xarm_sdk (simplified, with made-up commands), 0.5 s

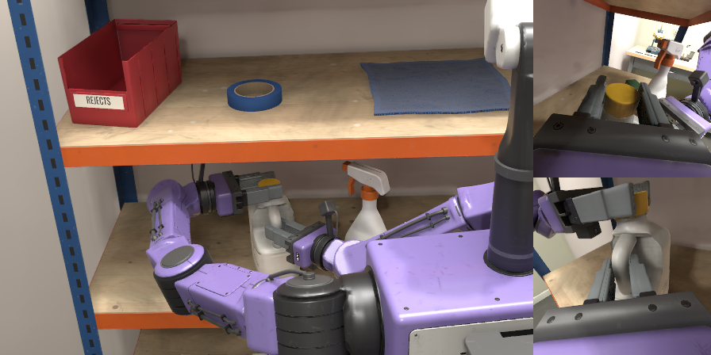R 613 246 974, 79 61 -5, 61 -79 -1, 25. L 661 247 1050, 16 -99 0, -99 -16 0, 47. Camera -707 340 1807, 88 -5 -47, -9 -99 -6
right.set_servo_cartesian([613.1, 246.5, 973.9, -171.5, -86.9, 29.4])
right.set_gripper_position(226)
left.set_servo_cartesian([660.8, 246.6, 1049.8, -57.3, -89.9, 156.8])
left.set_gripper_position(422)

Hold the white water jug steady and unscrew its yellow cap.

right.set_servo_cartesian([614.3, 247.4, 973.8, -175.4, -86.8, 33.5])
right.set_gripper_position(174)
left.set_servo_cartesian([662.5, 246.9, 1050.3, -33.5, -89.6, 160.1])
left.set_gripper_position(334)
